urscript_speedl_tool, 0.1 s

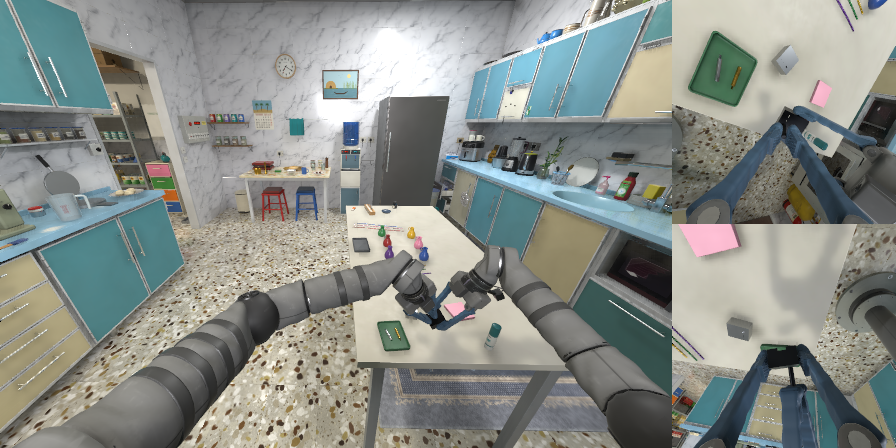R 316 551 513, -41 90 12, 16 21 -97, 39. L 275 522 493, 49 83 26, 76 -55 34, 6. Camera 1461, 0 41 91, 100 0 0

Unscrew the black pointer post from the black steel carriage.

speedl(in_tool([0.000, 0.000, 0.000, 0.00, 0.00, 0.00]), a=5) # right
rq_move(194) # right
speedl(in_tool([0.003, -0.004, 0.001, 0.00, -0.02, -1.98]), a=5) # left
rq_move(255) # left
